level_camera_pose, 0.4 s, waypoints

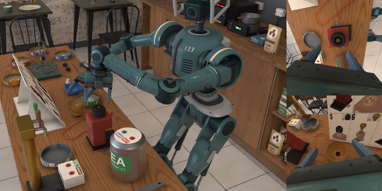R -328 814 1461, -49 57 -66, -80 1 60, 110. L -186 694 1206, -12 99 0, 98 12 13, 82. Base. Camera 934, 1 49 87, 100 -1 0
R418703615451557434420501560110 L453673551488599500598512513082 B500500500

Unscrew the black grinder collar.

R418703615451558434420501560110 L453680558499600500599501487082
